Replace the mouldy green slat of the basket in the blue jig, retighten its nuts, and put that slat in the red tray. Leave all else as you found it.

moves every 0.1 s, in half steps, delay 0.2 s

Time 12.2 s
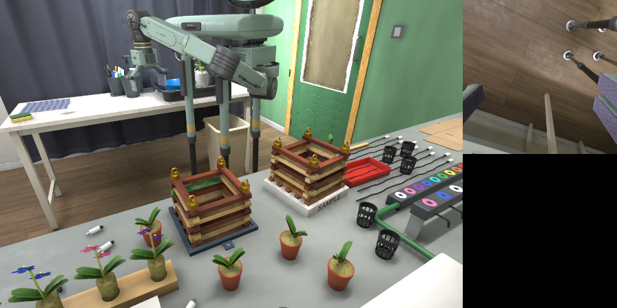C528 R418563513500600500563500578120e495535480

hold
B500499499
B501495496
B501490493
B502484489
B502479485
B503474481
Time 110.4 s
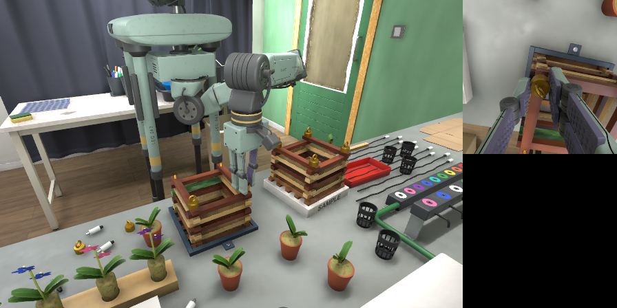C528 R509587376500600500429500429022e546537458

R500498500500382500500e498494502
R500498500500380500500e498498500
R500496500500380500500e496490502
R498496500500386500500
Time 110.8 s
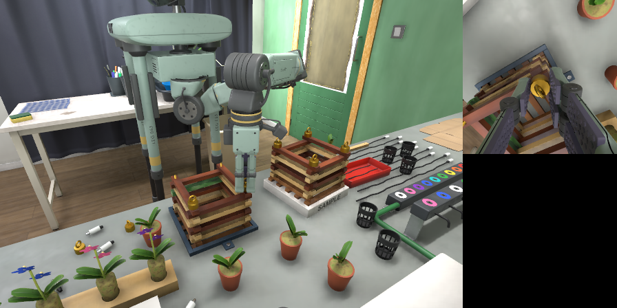C528 R509587376500600500506500400022e546537458

R500498500500428500500
R500500500500470500500
R500500500
hold
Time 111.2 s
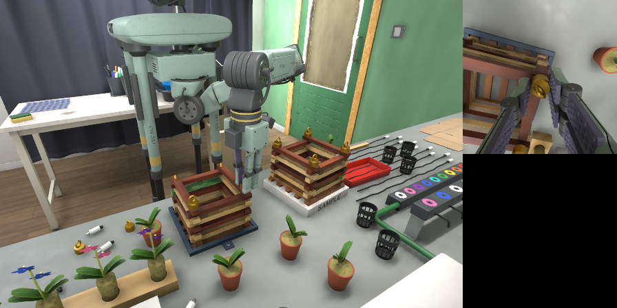C528 R509586376500600500570500429022e544533458

R500494500500504500500
R500476500500518500500
R496454500500536500500
R480446498500560500500e496504480
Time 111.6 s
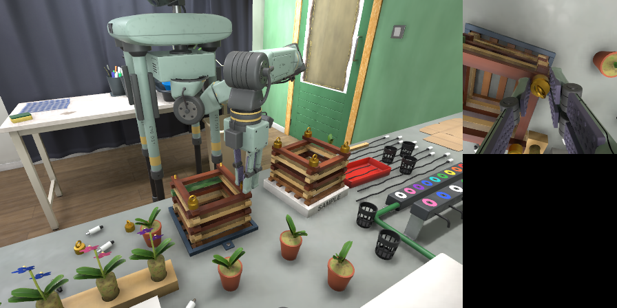C528 R509586376500600500571500430022e544533459

R457452493500580500500e495510462
R423470488502590500500e488512443
R393484486502590500500e478508427
R377500485500590500500e474514418
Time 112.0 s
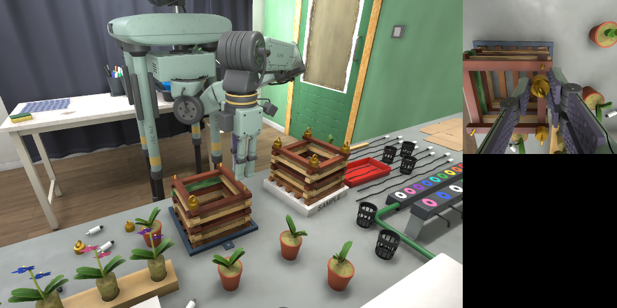C528 R506577376500600500547500412022e543534455

R374508483500590500500e467518412
R374516481500590502500
R376518483500588502500
R378522483498588502500
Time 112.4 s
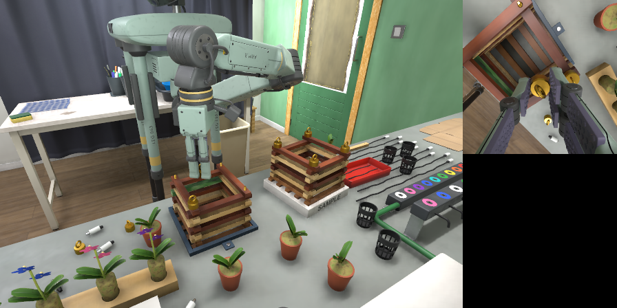C528 R485575373500600500484500401022e538536439

R374524483498590502500
R374526483500590500500
R376528483500588500500
R378530483498590502500e418534420
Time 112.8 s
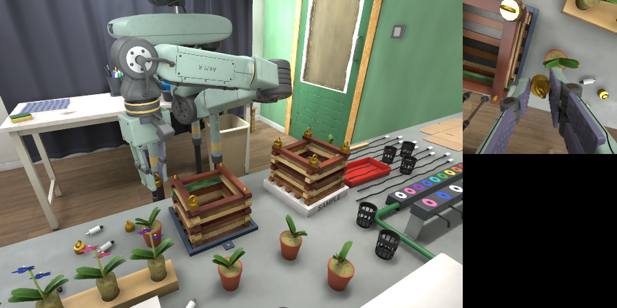C528 R456579369500600500423500436022e527540420

R376534483498590502500e412538424
R378538483500590502500
R383542485500588502500e408514449
R387552485498590502500e409508459
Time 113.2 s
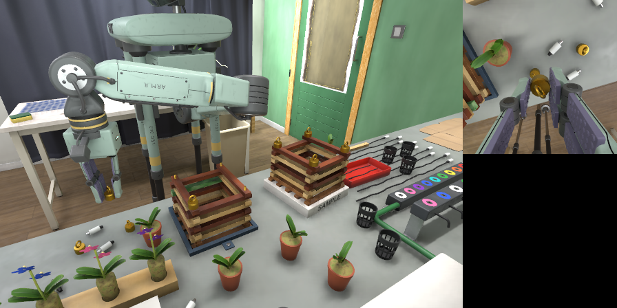C528 R431586365500600500400500494022e509546403

R392558484498590502500e415520464
R415570486498590502500
R439582491500588502500
R471582494498570502500
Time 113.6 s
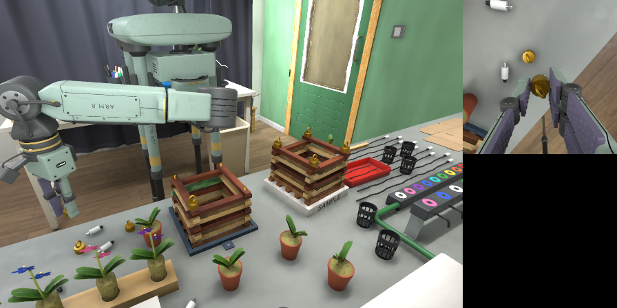C528 R407596362501600501416500554022e490549394

R492576499498552502500
R502556500500528502500
R502534500500510500514
hold
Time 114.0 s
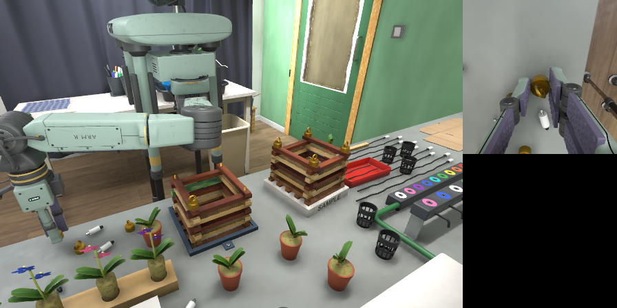C528 R399612361500600500453500588022e484559390

R500502500
hold
hold
hold
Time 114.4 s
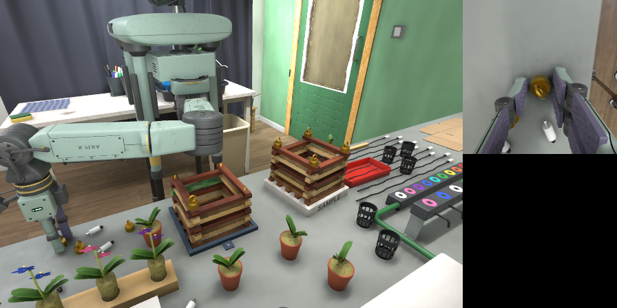C528 R399616361500600500457500591034e484561390

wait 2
R500482500500512500500
R500462500500526500500
R500436500500542500500
R502420500500552500500
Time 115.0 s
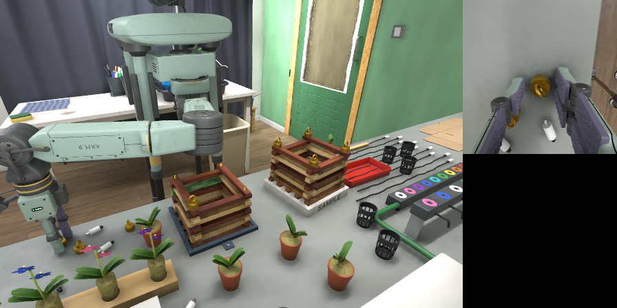C528 R399615361500600500460500592036e484561390

R516402499500558500500
R536394499500558500500e522436520
R566402499500558500500e544440527
R588416499500558500500e562460529
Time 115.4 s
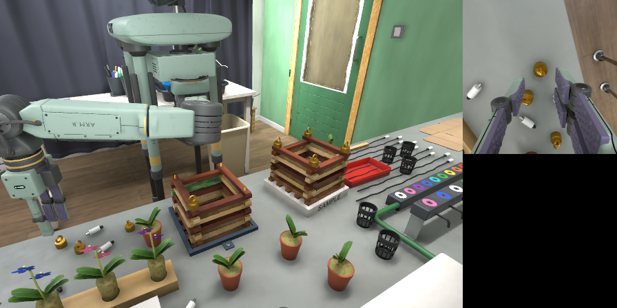C528 R400600361500600500493500600036e484554391

R604434498502560500500e575474534
R614446497502560500500e584468546
R620460499500560500500e584480548
R622466499500560498500e582492548
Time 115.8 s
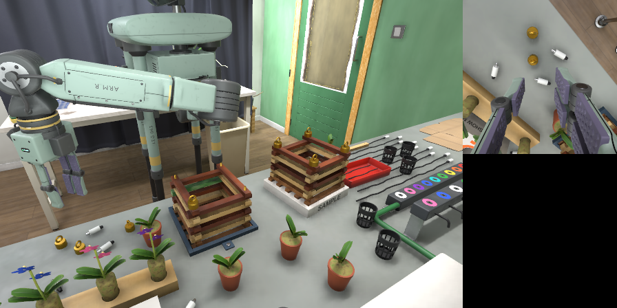C528 R416582361499600500534501594036e496544397

R624472499500560498500e578488554
R624476497502560498500e575488559
R624480499502558500500e569484563
R624486499500558500500e565498559
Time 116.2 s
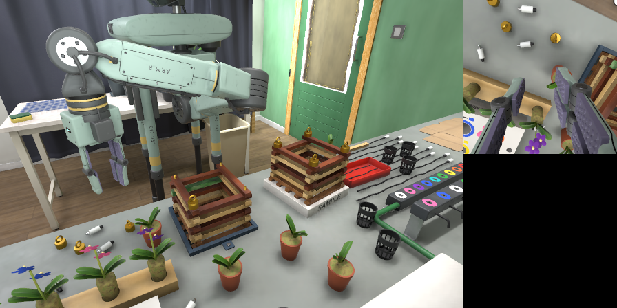C528 R438575361499600500566501575036e513541408

R622496499500560498500e561500560
R612510498500560498500e552506554
R588528497500560498500e541510543
R558544500500558500500e531510534
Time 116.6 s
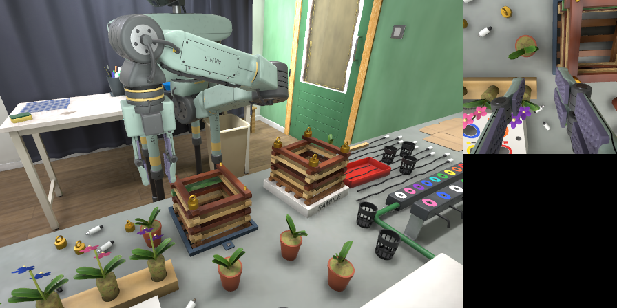C528 R467571360499600500593501538036e527540421

R528558500500548500500e521518518
R510562499500534498500
R500554500500520498500
R498538500
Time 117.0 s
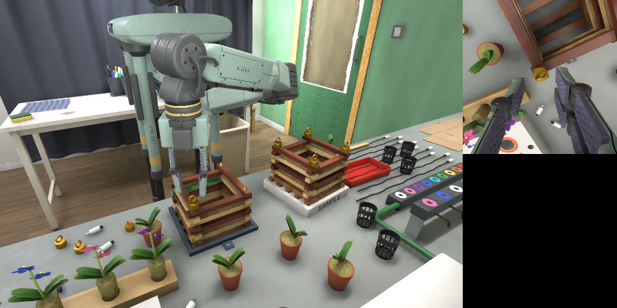C528 R480577360499600500600501503036e535543428

R498518500
R500508500
hold
hold
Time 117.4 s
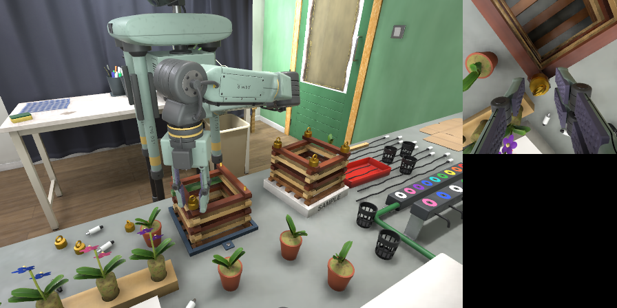C528 R480587360500600500600500491036e536547428

hold
R498500502500500500477
hold
hold
hold
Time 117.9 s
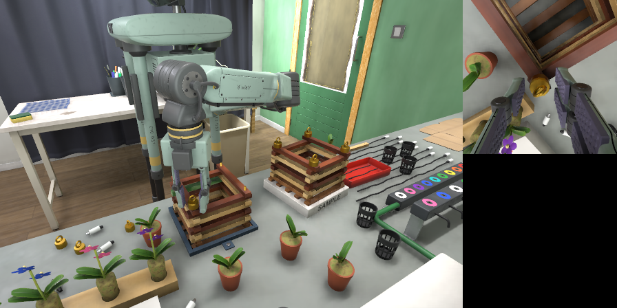C528 R480588360500600500600500491034e536547428

hold
hold
hold
hold
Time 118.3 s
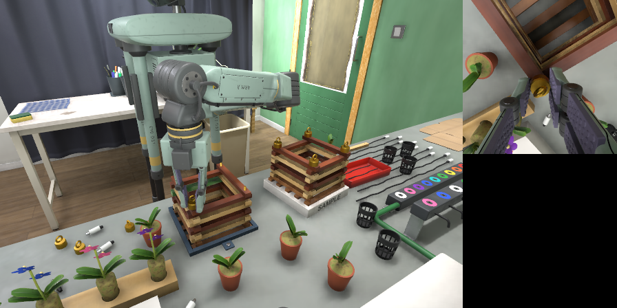C528 R480588360500600500600500491022e536547428

R500500500500492500500
R500500500500454500500
R500498500500412500500
R500498500500390500500
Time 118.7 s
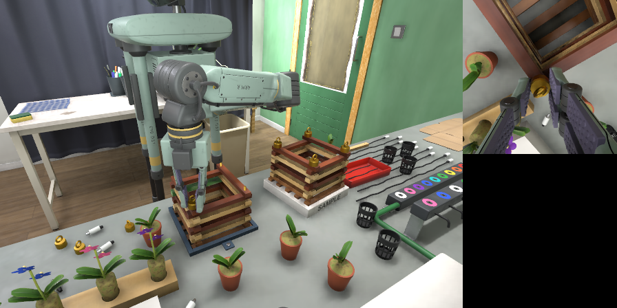C528 R480588360500600500600500492022e536547428

R500498500500386500500
R502498500500382500500
R502498500500384500500
R502498500500384500500e496482506
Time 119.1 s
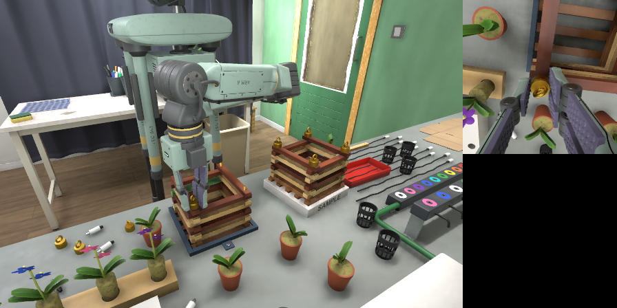C528 R480588360500600500582500557022e536542430

R500498500500386500500
R500498500500382500500e500504498
R500498500500384500500
R500500500502382500500e500506496
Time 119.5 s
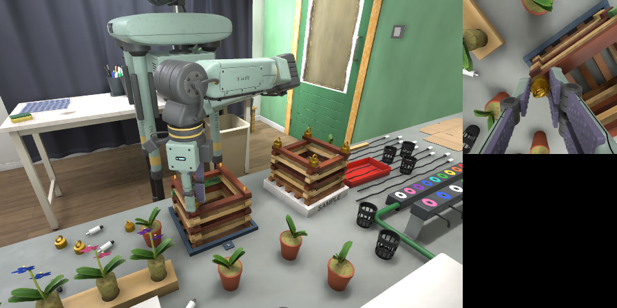C528 R480588360500600500504500600022e535537432

R502498500502384500500e500500498
R500498500500386500500e502508496
R500498500500384500500e500500500
R500498500500382500500e498496502
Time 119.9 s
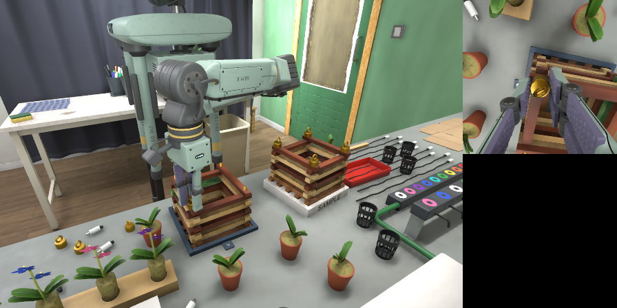C528 R480588360500600500430500571022e535537432

R500498500500384500500e500500500
R500498500500386500500
R500498500500384500500e502502500
R500498500500384500500e500500500
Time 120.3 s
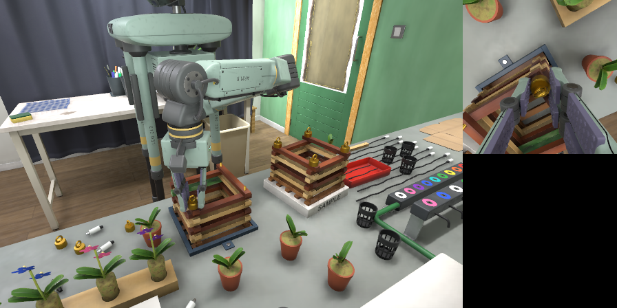C528 R480588361500600500400500497022e535538432

R500498500500384500500e502510496
R500498500500382500500e500498502
R500498500500382500500e500500500
R500498500500386500500e500496502
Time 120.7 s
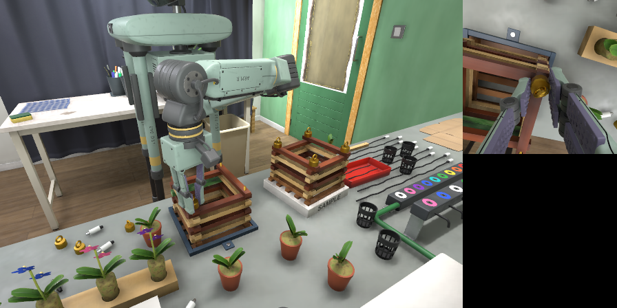C528 R480588361500600500434500425022e535537432

R500498500500384500500
R500498500500382500500e498494502
R500498500500390500510e500498502
R500500500500428500500
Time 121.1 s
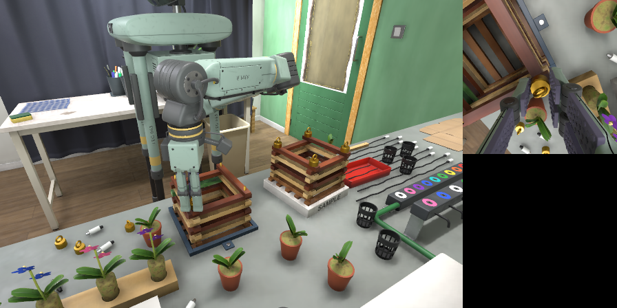C528 R480587361500600500509500400022e534536432

R500500500500470500500
hold
hold
hold
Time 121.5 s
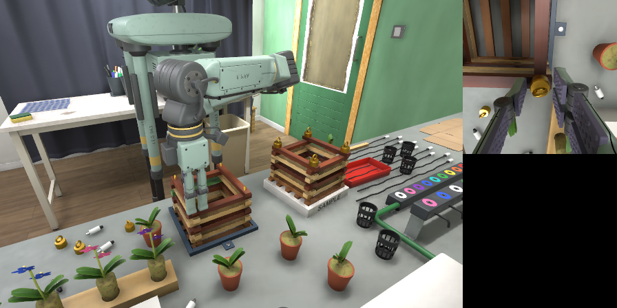C528 R480587361500600500549500413032e534535432

hold
R500500500500548500500
R500500500500598500500
R500500500500624500500
R502500500500622500500e509542485
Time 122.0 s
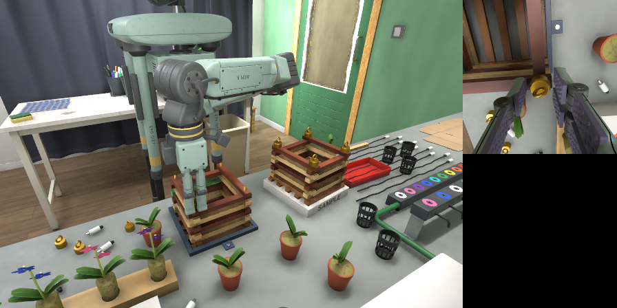C528 R480587361500600500529500404032e534536432

R500500500500624500500
R500500500500626500500
R500500500500626500500e500506498
R500500500500626500500
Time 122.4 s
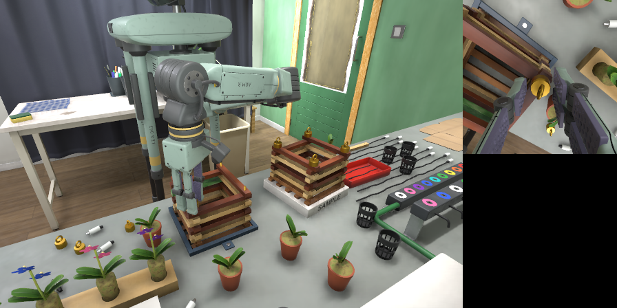C528 R480587361500600500456500410032e536544429

R500500500498624500500e500494504
R500500498500626500500e500500500
R502500500500626500500e500496502
R500500500500624500500e500498500
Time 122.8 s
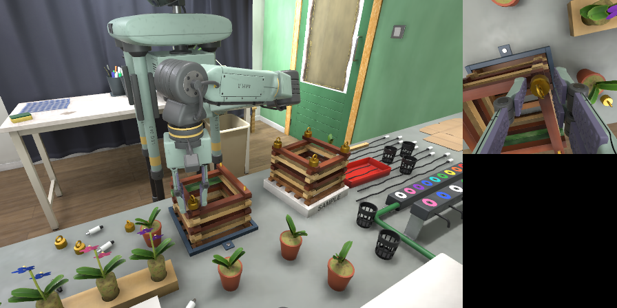C528 R480587361500600500401500488032e536546429

R500500500500624500500
R498500500500624500500e500500500
R500500498500622500500e500500500
R500500500500626500500e500500500
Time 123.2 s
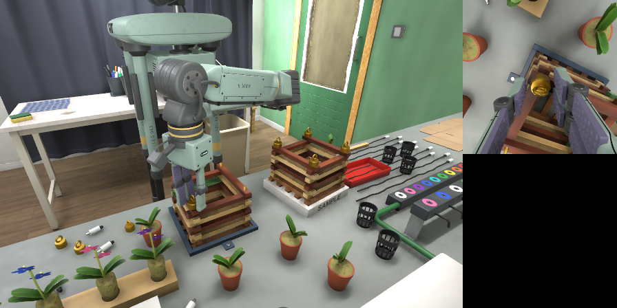C528 R480587361500600500427500568032e536546428

R500500500500622502500e500498502
R500500500500624500500
R500500500500626500500e498492502
R498500500500624500500
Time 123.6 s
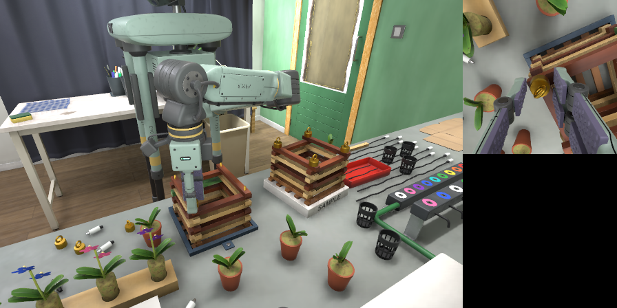C528 R480587361500600500494500600032e536546428

R500500500500626500500e500496502
R500500500500626502500e500498502
R500500500500624500500
R500500500500624500500e500496502
